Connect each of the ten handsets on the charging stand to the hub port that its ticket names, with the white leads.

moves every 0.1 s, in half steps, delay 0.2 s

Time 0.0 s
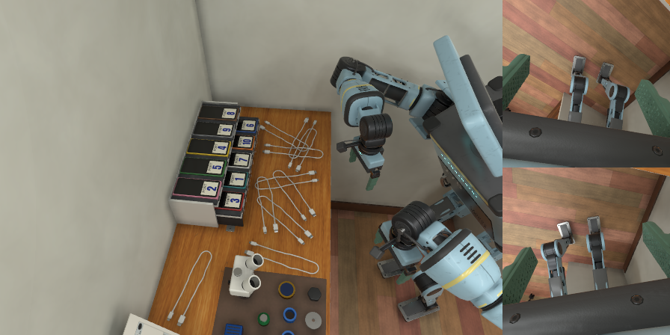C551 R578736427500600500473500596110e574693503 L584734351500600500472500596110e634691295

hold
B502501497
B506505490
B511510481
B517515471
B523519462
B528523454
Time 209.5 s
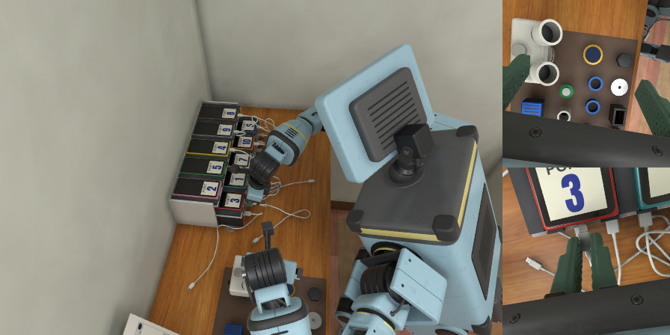C551 R486761420474596504515500599011e555709471 L506714340510591540597500476110e524706259

R480500503
R478500505
hold
R484500503
hold
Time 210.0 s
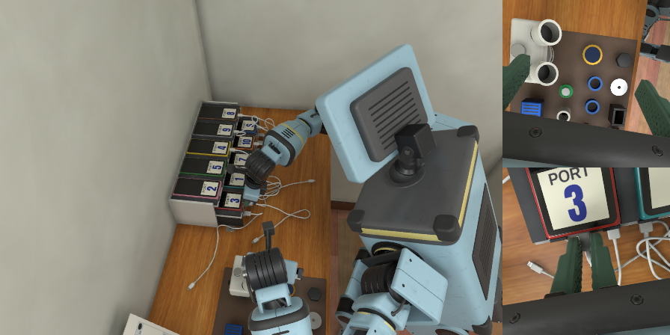C551 R484761420476597504515500599011e555709469 L506714340509591540597500476110e524706259

hold
R490500502
R496500502500500506510
R496500502500500504507
hold
hold
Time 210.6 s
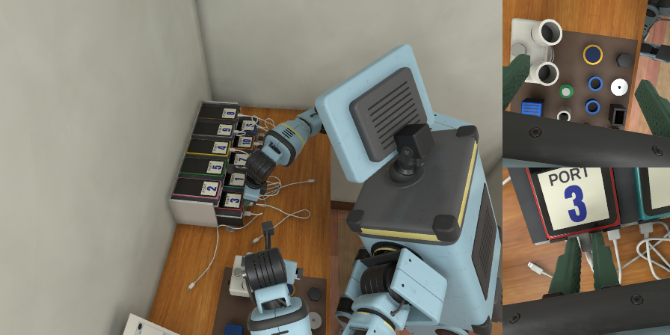C551 R484761420475597504515500599018e555709470 L505714340510591540597500476110e524706259

R502496498
R508476494500496502500
R513458485500492504500
R516466465502482508500
R517484445502472510503
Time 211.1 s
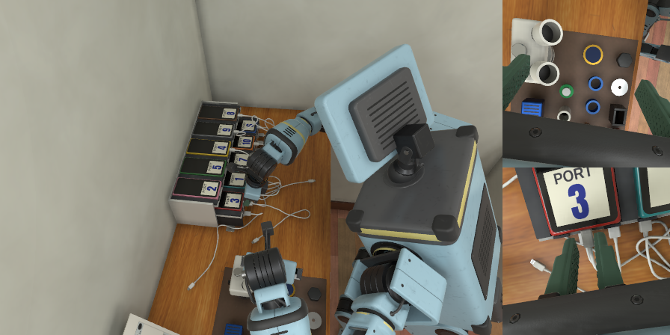C551 R485756419473596503512500599018e555707470 L505714340510591540597500476110e524706259

R515498439499468512500
R515508441499468512500e498502496
R515520447497468512500
R512530455497468512500
R510542464495468514500
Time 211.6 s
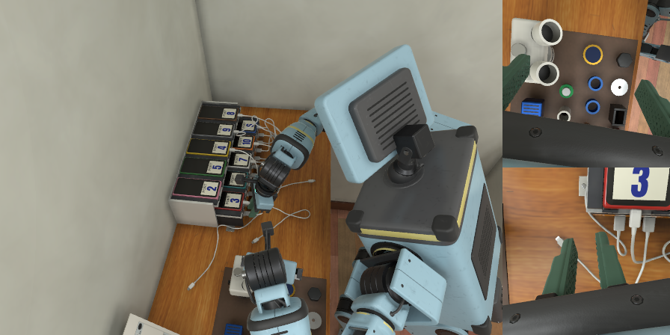C551 R489756403462592494483500599021e555707469 L506714340510591540597500476110e524707259

R507552470495468512500
R507556472495468512500
R507552474495470512500
R507534484496482508500e506518510
R502512496498494502500e502502504
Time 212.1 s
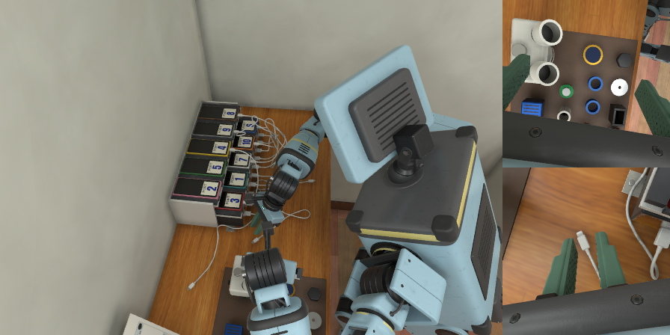C551 R491770395456587478455499589021e556718472 L505714340510591540597500476110e524707259

hold
R500500500
hold
hold
hold
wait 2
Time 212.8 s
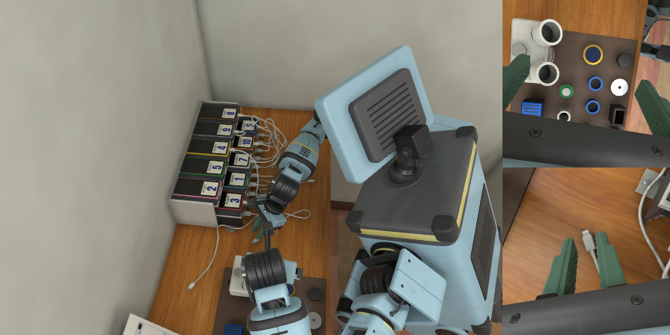C551 R492771394456587476453500588021e556718473 L506714340510591540597500476110e524707259

R500516500500488500500
R500532500500476500500
R500540500500480500500
R498536500500490500500
R500530500
R500522500
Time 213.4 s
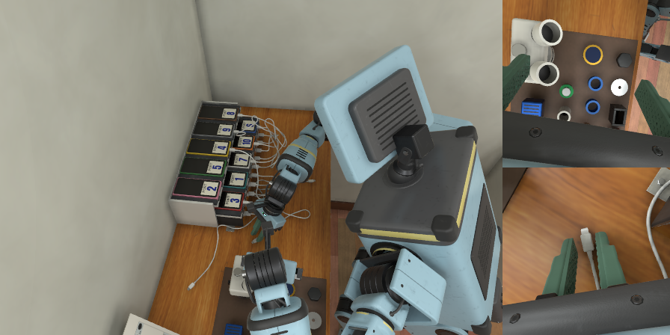C551 R492779394460587471442500581021e557723473 L505714340510591540597500476110e524707259

R500512500
R500506500
hold
hold
R500506500500500500479
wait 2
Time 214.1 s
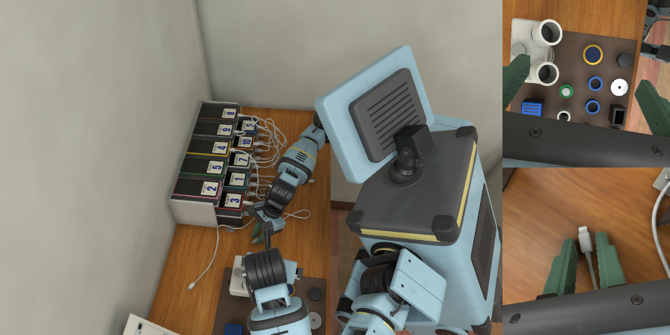C551 R492781394459586471441500581019e557725473 L506714340510591540597500476110e524707259

hold
R498488500500504498500
R498454504500512498500e494468496
R496422506500520500500e494448498
R496408506502524500500e496442498
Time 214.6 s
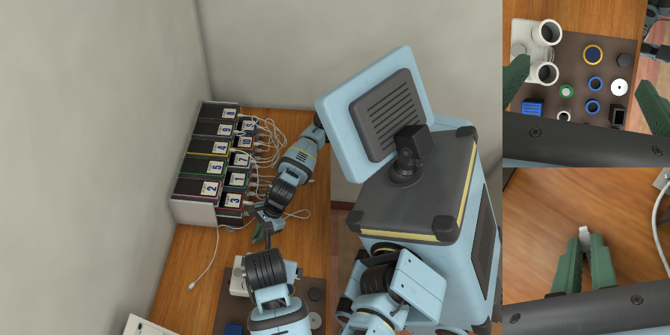C551 R492779394459587471443500582011e557722473 L505714340510591540597500476110e524707259

R496408508502528500500e496444494
R496406508500530498500e495442486
R494408510500530498500e497440484
R491408512500530500500
R485420525500532500500
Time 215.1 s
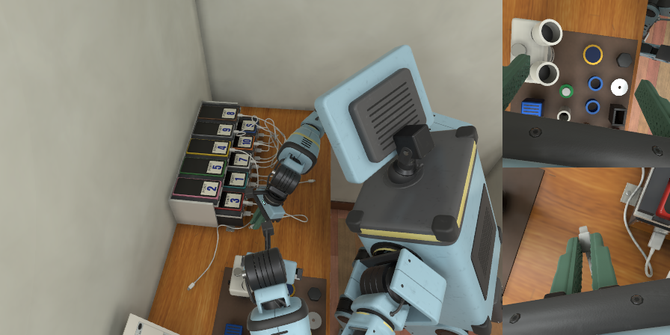C551 R490754396454587483465500594011e556706471 L505714340510591540597500476110e524707259

R470442547500534500500
R457470568500534500500
R448496580500534500500
R448518580500532500500e502504506
R455538568500528500500
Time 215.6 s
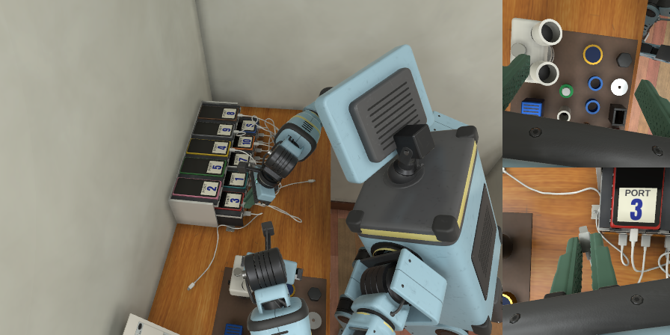C551 R483739409451587498496500600011e556699470 L506714340510591540597500476110e524707259

R460538548502522500500
R461526526500512500500
R470510509
R486504503
hold
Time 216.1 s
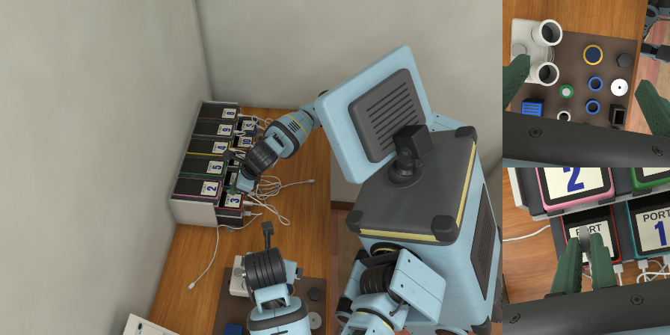C551 R471746422452587507515500599011e555703468 L505714340510591540597500476110e524707259

hold
hold
R494498500
R488498501
R486500501
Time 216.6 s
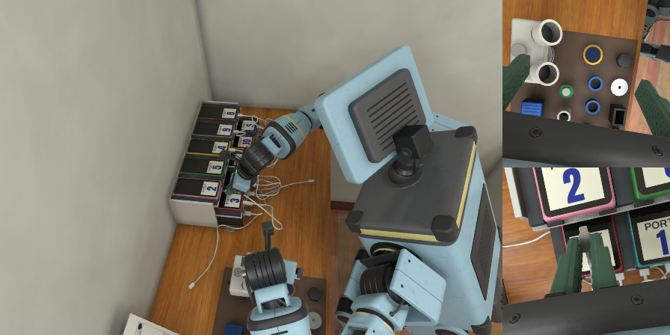C551 R470746422452587507515500599011e555703468 L506714340510591540597500476110e524707259

R486500501
R484500503
R484500503
R482500503
R480500503
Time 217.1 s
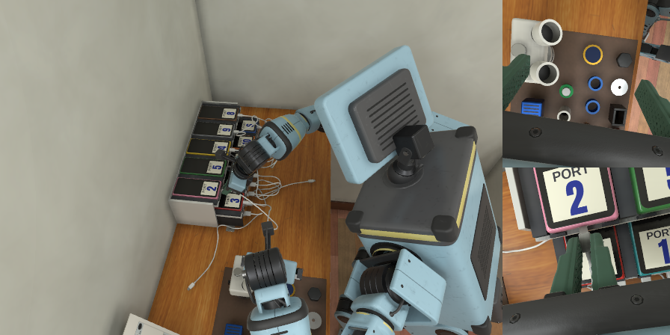C551 R467746423452588507515500599011e554704465 L506714340509591540597500476110e524707259

R482500503
hold
R488500503
hold
L490502502500496500492
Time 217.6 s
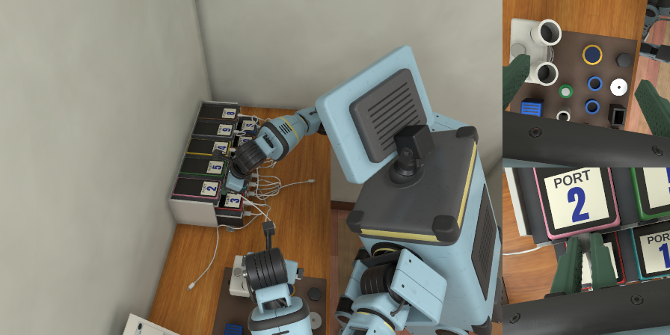C551 R465746423453588507515500599011e553704464 L506714340509591540597500476110e524707259

R492500502 L459508510498474500500
R496500502502500504510 L425514520494450500490
R496500502500500504507 L411518524492442500500
R502496500500500502500 L411516522494438500492
R512470499 L413516522494438500500
R520442497500500500503e510462508 L413516522494438500492e466480534
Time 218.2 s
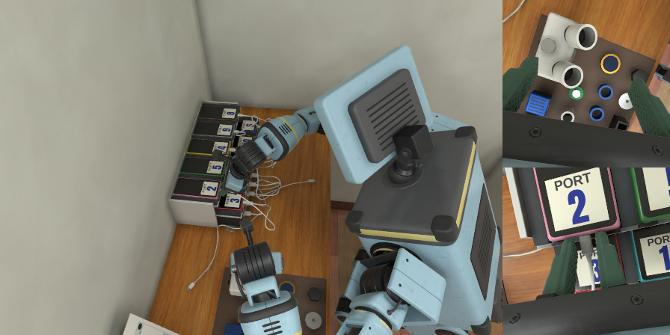C551 R465746423452587507515500599018e553704465 L490717344496593537599500512087e518705264

R520426505500498500500 L413516522494438498500
R515420517500494500509 L415514520494438498492
R524428535500486498500 L415516520494438498500
R537440554500480498509 L417518520494438498492
R547458568500478498500e544484578 L423524518496438496500
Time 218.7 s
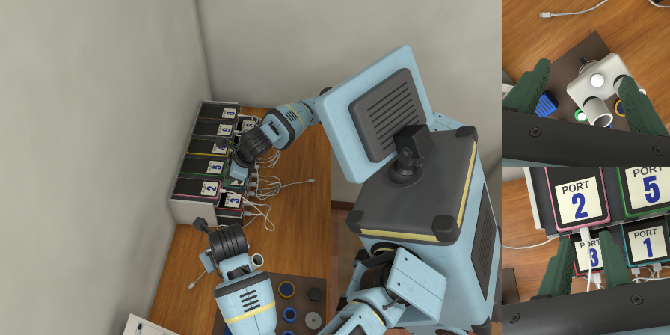C551 R470729425451587506512500599030e557694470 L467721350480595524576499565070e508700276

R553476575500478498509 L431532517496438496492
R554484577500478498500 L441546513496438496500e474494545
R554486579500478496509 L453562510498438494492e478500539
R554488579500478496500 L464572508500440494500
R554488577500478496509 L472580507500440494492
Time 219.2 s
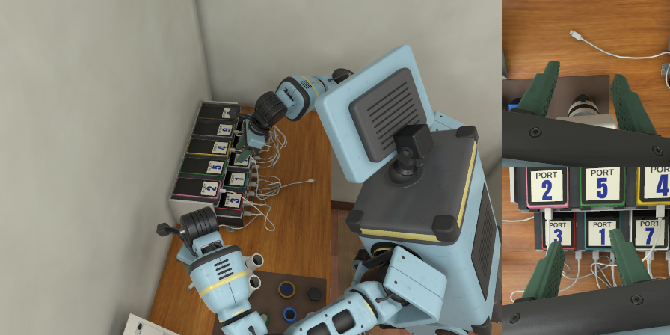C551 R483720444452588496491500600055e571694491 L448730354476597507527500596047e499698289

R554486579500478498500e559508557 L476584505500438494500
R554488579500478498509e560506551 L482584503500438494492
R556488577500478498500e562508547 L488584501502438494500
R554488577502478498509 L492584500502440496492
R554486579502478496500 L494586498504440496500
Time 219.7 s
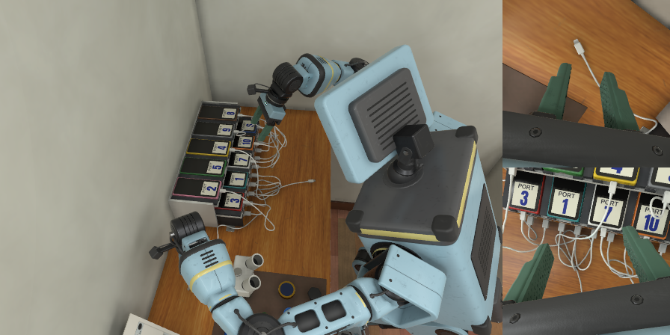C551 R498716466456589486470500595075e588697507 L441753356483598494470500595030e494704297

R554488579500478496508 L498580496504444494500
R556486579500478498500 L500550498502464496500
R556486579502478498509 L500516500
R556486577502478498500e549500518
R556488577502478498509
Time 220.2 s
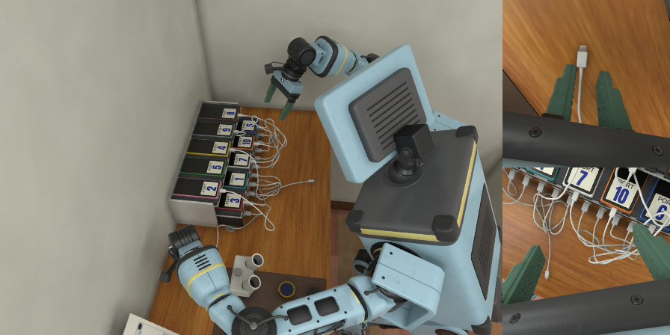C551 R514712487461590478451500587099e602700515 L440771355490599490431501573022e493711301

R554488579502478498500
R551488574502480498500
R532492546500488498500
hold
hold
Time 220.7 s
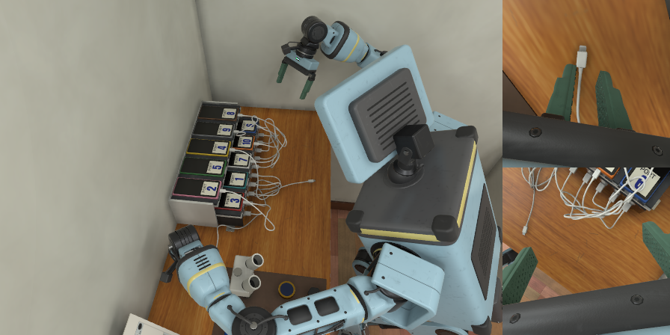C551 R529709507467590472435500576110e611700518 L440770355490599490432500573022e493711301

hold
hold
hold
R500500500 L502518496500488500500
L504536492502476500500e500508498
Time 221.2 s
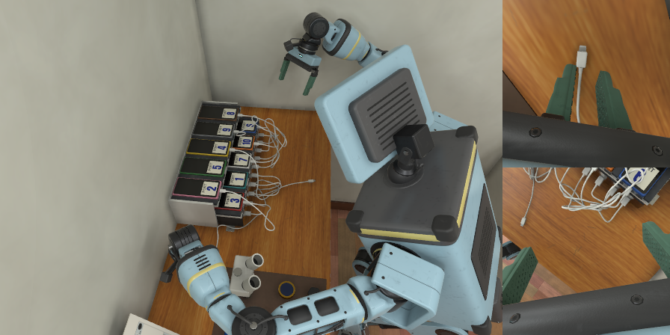C551 R529709508468591472434500575110e611700518 L440770355490599490432500573022e493711301

L502542492502480500500
L502536496
L502532498500498500500
L500524500
L500514500
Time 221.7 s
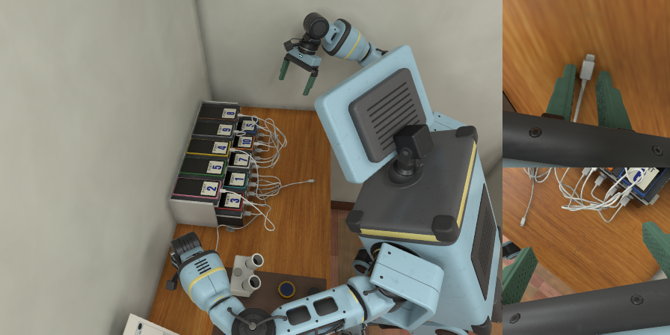C551 R529709508468591472434500575110e611700518 L441780354491599490423500564022e493714300

hold
hold
L500504500
L500502500500500500478
L500500500
hold
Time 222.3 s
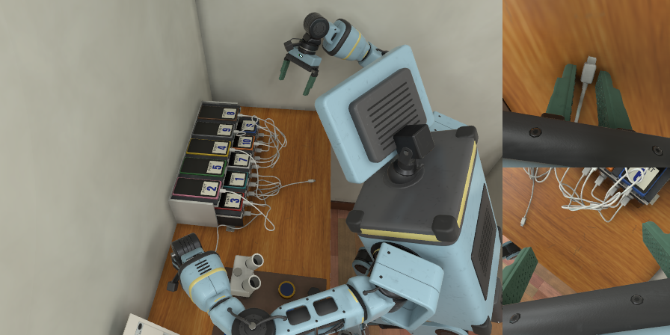C551 R529709508468591472434500575110e611700518 L441780354492599490423500564022e493715301

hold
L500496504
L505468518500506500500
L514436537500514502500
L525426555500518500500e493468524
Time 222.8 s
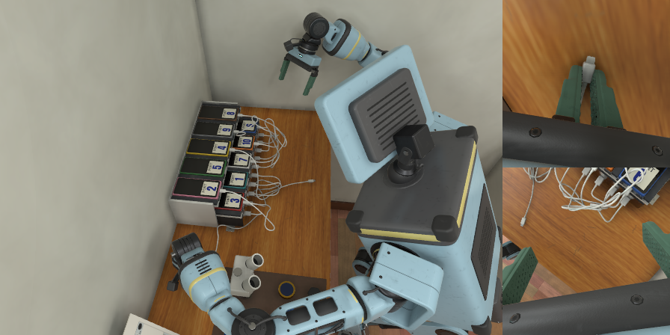C551 R529709508468591472434500575110e611700518 L441778355491599490424500565011e493714301

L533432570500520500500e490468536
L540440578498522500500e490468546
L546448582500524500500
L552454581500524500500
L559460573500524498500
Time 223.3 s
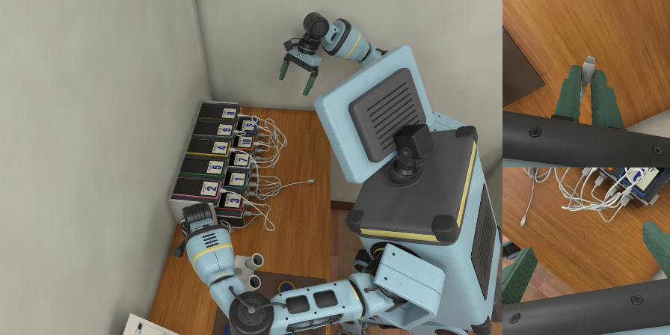C551 R529709508468590472434500575110e611700518 L451760374488599492439499579011e491705310

L573464562500524498500
L590476546500524500500e501480516
L599482533500522500500e502482508
L601486527500522498500e502484508
L601490531500524498500
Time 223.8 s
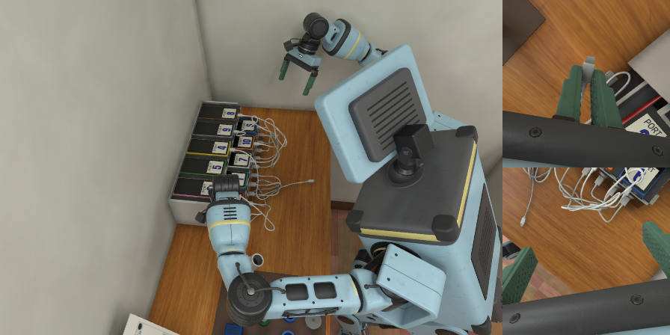C551 R529709508468591472434500575110e611700518 L472752389487599494458500591011e490701317

L598494537500524498500
L592496552500522498500
L581500566500522498500
L572506580500524498500e504492586
L558510587500524500500
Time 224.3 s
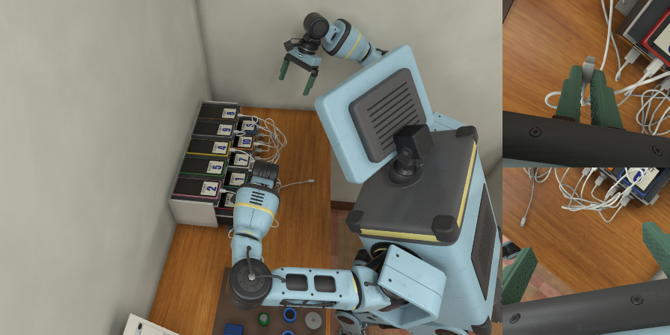C551 R529709508468591472434500575110e611700518 L497750402486599497479500598011e490698329

L537516596502524500500
L517522601502524500500
L495526600502524500500
L479528595500524500500
L458530574502522500500e518518553
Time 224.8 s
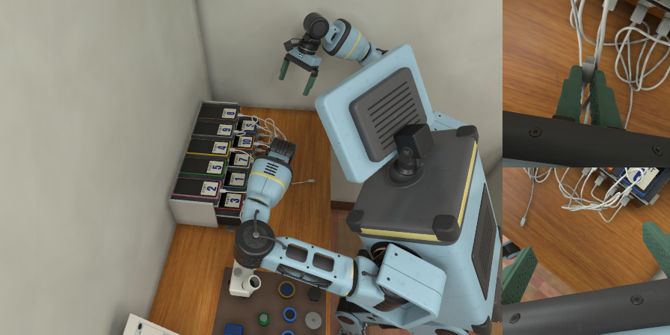C551 R529709508468591472434500575110e611700518 L506755428486599500501500600011e494701354

L442528549502518502500e511516531
L439518525502512502500e503514512
L451510512e502506506
L470504503e500500502
Le498502496
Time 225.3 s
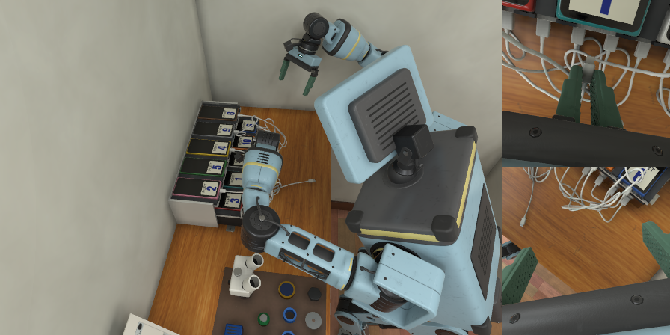C551 R529709508468591472434500575110e611700518 L493761440487599502515500599011e497705363

hold
hold
hold
hold
L492500502
L486498503
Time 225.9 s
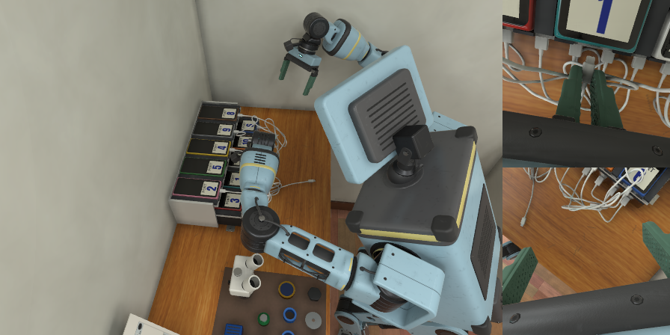C551 R529709508468591472434500575110e611700518 L492761440486599502515500599011e497705362

L486498503
L486500503
L484502503
L482500503
L478500503
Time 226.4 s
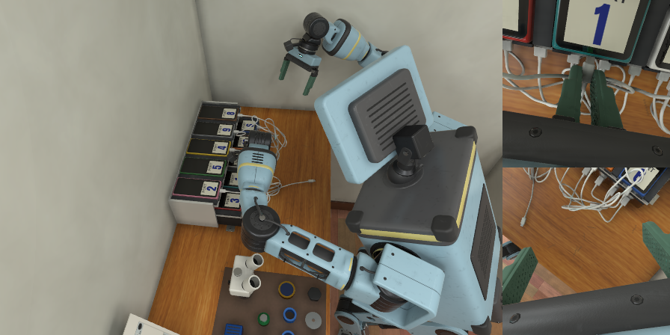C551 R529709508468591472434500575110e611700518 L489761441487599502515500599011e497705363

L476500503
L478500503
hold
hold
hold
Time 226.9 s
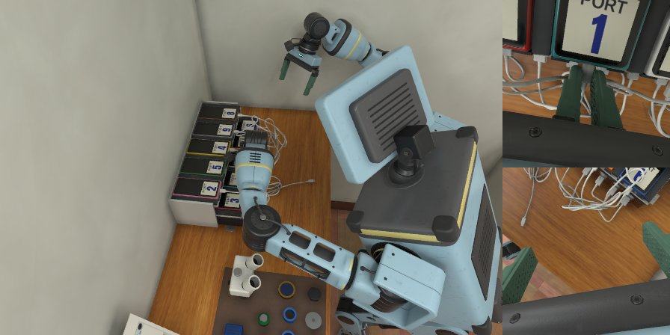C551 R529709508468590472434500575110e611700518 L488760441488599502515500599011e497706364

L490500502
L494500500502500504510
L496500500502500504507
hold
hold
L502494500
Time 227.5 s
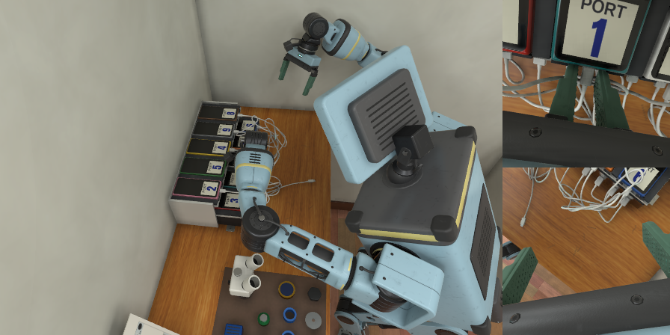C551 R529709508468591472434500575110e611700518 L487761441487599502515500599018e497706363

L502470500
L508444500500504500500
L524442505500522502500e506466500
L539458512500544504500e506470500
L547480516502558504500
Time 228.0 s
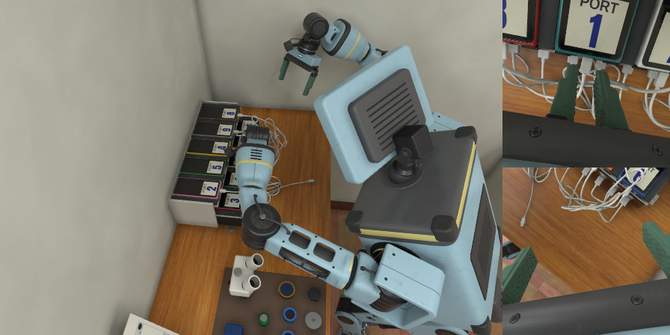C551 R529709508468591472434500575110e611700518 L489751441486599504522500598018e498701363

L551498514502564504500
L551502516502564504500
R500500500 L553504517504564504500
L555504517504566502500e498506500
L555504517504564502500e500504502
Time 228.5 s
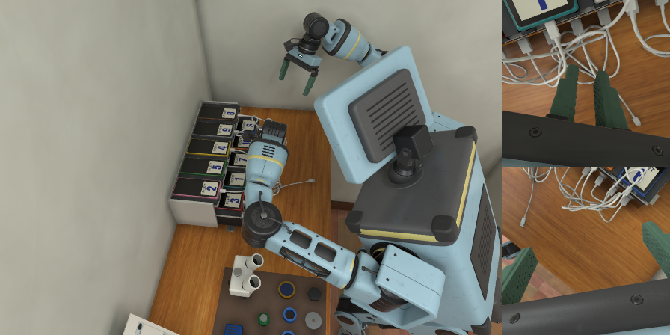C551 R529709508468591472434500575110e611700518 L503749446487598514572500569018e498700363

L555502517506564502500e502504506
L557504517506564502503
L557502517506564500500
L557504515504566500500
L555502515506564500500
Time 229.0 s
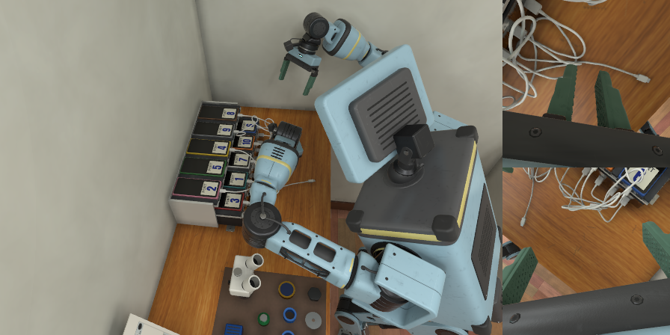C551 R529709508468591472434500575110e611700518 L519750450497597524599500514021e498703364

L557504513506564500500
L557506513504566498500e507518516
L553508513504566498500e509514518
L548516510506564498500
L542522508504564496500
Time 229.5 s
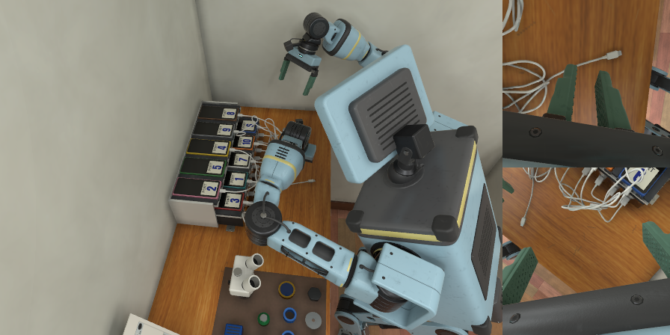C551 R529709508468591472434500575110e611700518 L534751454513596526589500454021e500708369

L534532506504564496500
L528540503504566496500
L522546501502566496500
L520550499502566496500
L520550499502564494500e521532525
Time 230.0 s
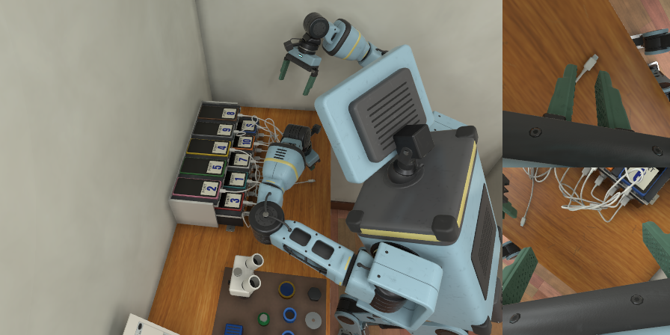C551 R529709508468591472434500575110e611700518 L543761455530594515546500411021e503718374

L518546499502560494500e523524527
L510528500502538498500
hold
hold
L498500498500500500500
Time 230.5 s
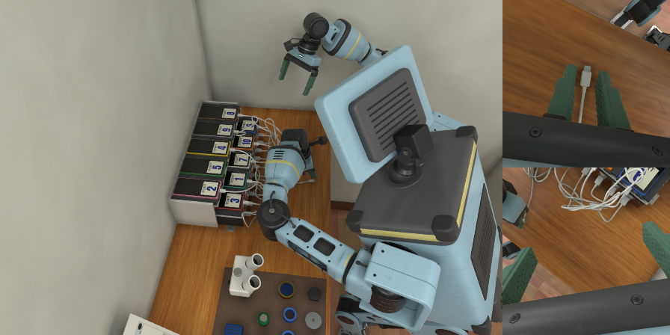C551 R529709508468591472434500575110e611700518 L546770455538593502506500400021e508724380

hold
L500500500
L500502500500498502500
L492516498499492512500
L484532495499488520500
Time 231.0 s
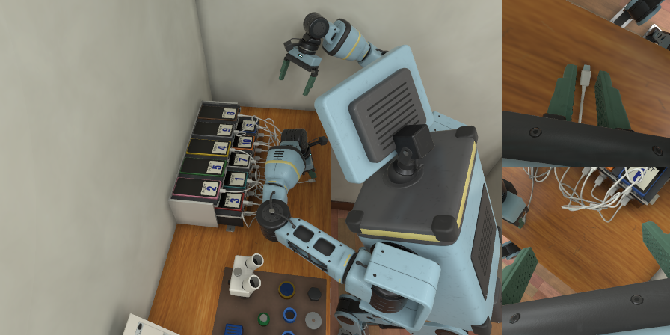C551 R529709508468591472434500575110e611700518 L546770455537593502506500400021e507724379

L488540495497490518500
L494538496498494510500
L498532498
L498524500
L500514500
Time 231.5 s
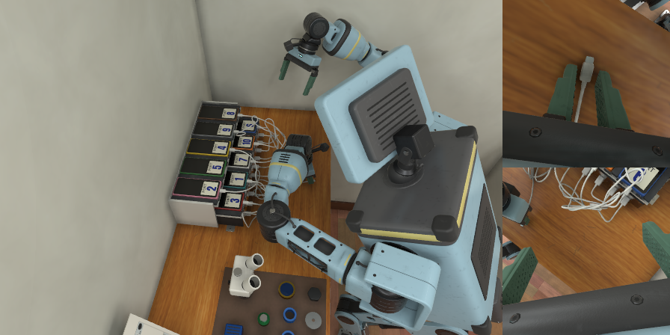C551 R529709508468591472434500575110e611700518 L544779454526597503513500401021e507725379

hold
hold
L500506500500500500479
hold
hold
hold
